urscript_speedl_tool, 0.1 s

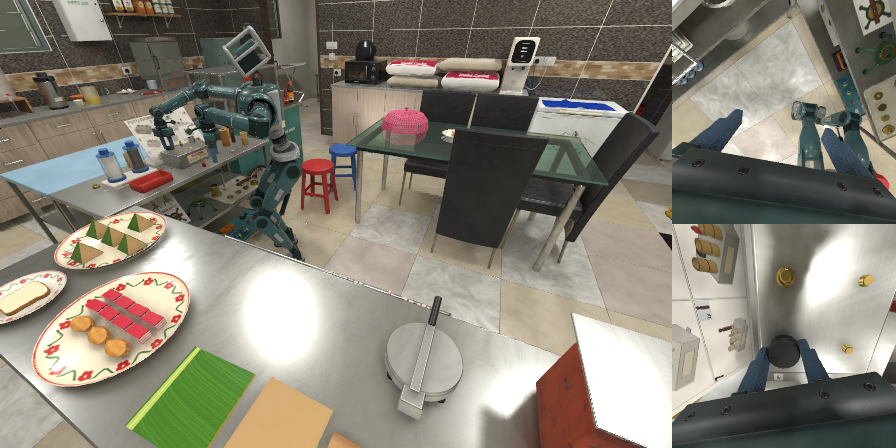R -1056 590 1718, -1 100 1, 98 1 -22, 41. L -600 500 1324, 0 100 0, -30 0 95, 110. Base. Camera 700, -1 57 82, 100 1 0

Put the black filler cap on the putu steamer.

speedl(in_tool([0.000, 0.000, 0.000, 0.00, 0.00, 0.00]), a=5) # right
rq_move(138) # right
speedl(in_tool([0.000, 0.000, 0.000, 0.00, 0.00, 0.00]), a=5) # left
rq_move(0) # left
set_base([0.000, 0.000, 0.00])
